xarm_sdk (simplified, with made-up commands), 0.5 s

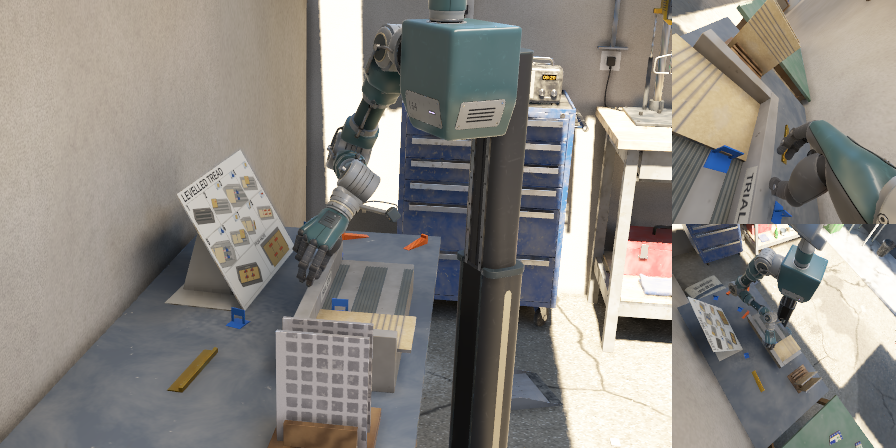R 336 -6 144, 31 -13 -94, 73 66 15, 34, tips 15 23 124, 23 71 125, 6 71 125, -10 40 66, -22 39 59. Base. Camera 970 1492 809, -39 -86 -32, -91 41 1
arm.set_servo_cartesian([335.9, -5.9, 144.3, 171.1, 17.6, 129.4])
arm.set_gripper_position(297)
arm.move_thumb(15.1, 22.8, 124.2)
arm.move_index(23.4, 71.3, 125.2)
arm.move_middle(6.0, 71.3, 124.8)
arm.move_ring(-9.9, 40.5, 65.7)
arm.move_little(-21.6, 39.2, 59.3)
base.move(0.0, 0.0, 0.0)

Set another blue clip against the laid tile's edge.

arm.set_servo_cartesian([414.2, -94.4, 99.0, 176.8, 18.3, 128.4])
arm.set_gripper_position(301)
arm.move_thumb(15.4, 22.4, 124.3)
arm.move_index(23.4, 71.4, 125.2)
arm.move_middle(6.0, 71.5, 124.8)
arm.move_ring(-9.9, 40.4, 65.8)
arm.move_little(-21.4, 39.2, 59.5)
